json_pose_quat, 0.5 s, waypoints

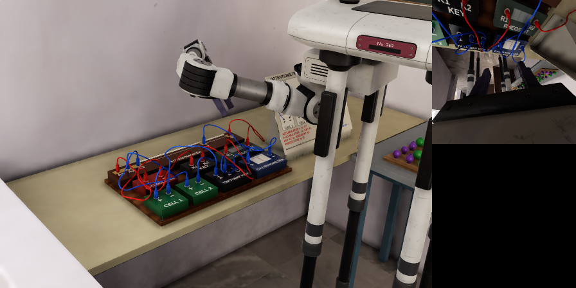R 582 -41 1035, -50 -18 -85, 32 -95 1, 60. Base. Camera -393 1315 1676, 54 -72 -42, -79 -61 3
{"arm": {"position": [0.582, -0.041, 1.035], "rotation": [0.050, 0.949, 0.152, -0.272], "gripper": 0.060}, "base": [0.000, 0.000, 0.000]}

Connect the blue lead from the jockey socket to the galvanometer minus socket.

{"arm": {"position": [0.630, 0.057, 1.058], "rotation": [0.039, 0.968, 0.153, -0.198]}}
